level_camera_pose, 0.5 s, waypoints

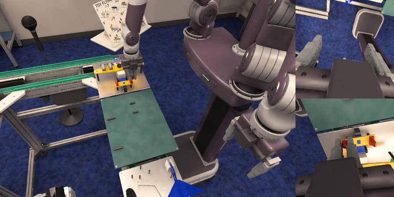R -55 631 699, 1 100 0, -95 0 -31, 13. L 256 451 215, 0 100 0, -32 0 95, 94. Base. Camera 1685, 2 75 66, 100 -3 0
R486658425501600500405500469013 L564613304500600500468500595094 B500500500

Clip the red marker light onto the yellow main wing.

R448658442500600500405500468009
